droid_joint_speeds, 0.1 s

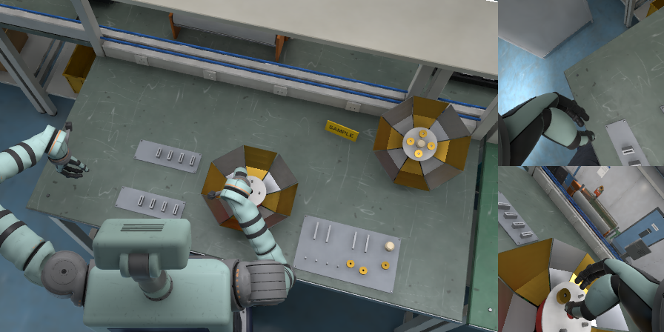R joints 12 13 -20 125 34 -120 74, 414 -170 142, 1 -1 -100, 99 -17 1, 31, tips 13 17 104, 20 61 105, 5 61 105. L joints 96 80 -111 104 -97 78 -70, 429 321 217, -1 -59 -80, 15 -80 59, 16, tips 13 -25 105, 20 -54 105, 6 -54 106. Torso joints 336. Base. Camera -234 -222 1718, 41 1 -91, 0 -100 -1

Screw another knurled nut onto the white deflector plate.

[-0.15, 0.14, 0.36, 0.43, 0.53, -0.22, -0.32, 0.61, 0.000, 0.000, 0.000, 0.000, 0.000, 0.000, 0.000, 0.000, 0.000, 0.00, 0.00, 0.00, 0.01, 0.00, 0.00, 0.01, 0.79, 0.000, 0.000, 0.000, 0.000, 0.000, 0.000, 0.000, 0.000, 0.000, 0.000, 0.000, 0.000, 0.00]
